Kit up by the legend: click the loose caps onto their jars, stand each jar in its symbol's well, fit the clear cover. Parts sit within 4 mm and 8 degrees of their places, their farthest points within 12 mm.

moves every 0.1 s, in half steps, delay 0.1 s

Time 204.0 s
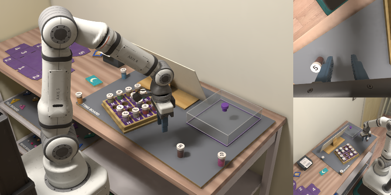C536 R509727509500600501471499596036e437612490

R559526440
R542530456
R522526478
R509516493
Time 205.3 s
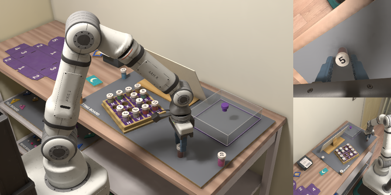C536 R518737500500600500471500596036e450616490

hold
hold
hold
R500500500500500500488
hold
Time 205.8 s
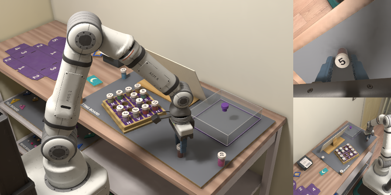C536 R518738500500600500471500596036e451616490

hold
hold
R496486502
R493460509500500500496
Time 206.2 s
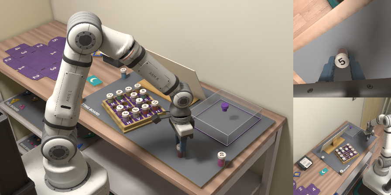C536 R518738500500600500471500596027e450615490

R482440526
R466434547
R454442567
R445452578
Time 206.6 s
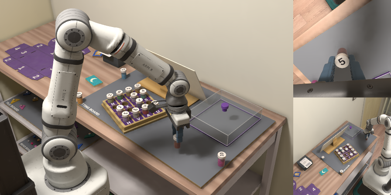C536 R513726507501600500471500596027e438612490

R442466584
R440476586
R440482586
R440488588
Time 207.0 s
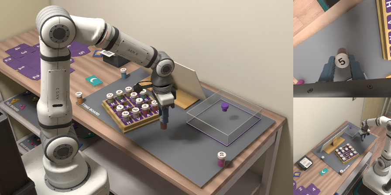C536 R501719524501600500471501596027e428610491

R438494588
R438500588
R438502588
R438506590
